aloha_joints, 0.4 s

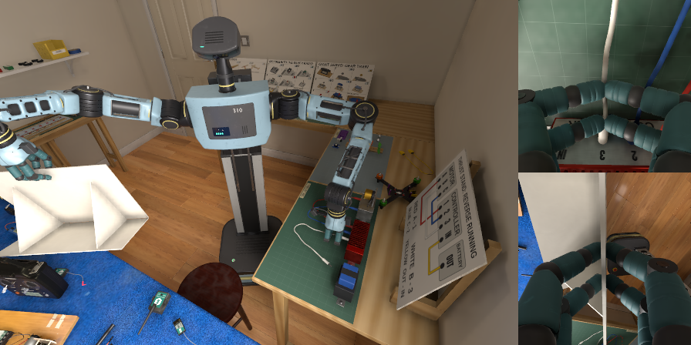R joints 150 63 -141 62 -74 115 -10, 405 -549 391, -17 0 -99, -99 0 17, 0, tips 19 -6 130, 19 6 130, -19 6 130, -19 -6 130. L joints 86 71 -116 104 76 -62 10, 426 366 18, 4 7 -100, -88 47 0, 0, tips 19 6 108, 19 -6 108, -19 -7 109, -19 7 109. Torso joints 720. Base. Camera 986 129 800, -78 -3 -62, 2 100 -8
[1.495, 1.231, -2.020, 1.815, 1.318, -1.083, 0.180, 0.00, 0.019, 0.006, 0.108, 0.019, -0.006, 0.108, -0.019, -0.007, 0.109, -0.019, 0.007, 0.109, 2.623, 1.103, -2.459, 1.089, -1.290, 2.015, -0.178, 0.00, 0.019, -0.006, 0.130, 0.019, 0.006, 0.130, -0.019, 0.006, 0.130, -0.019, -0.006, 0.130, 0.720, 0.000, 0.000, 0.000]

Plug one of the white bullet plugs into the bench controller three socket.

[1.495, 1.232, -2.021, 1.817, 1.315, -1.083, 0.183, 0.18, 0.019, 0.017, 0.109, 0.019, -0.020, 0.110, -0.019, -0.018, 0.109, -0.019, 0.018, 0.109, 2.624, 1.102, -2.459, 1.088, -1.290, 2.017, -0.179, 0.00, 0.019, 0.022, 0.112, 0.019, -0.035, 0.089, -0.019, -0.036, 0.088, -0.018, 0.034, 0.095, 0.720, 0.000, 0.000, 0.000]
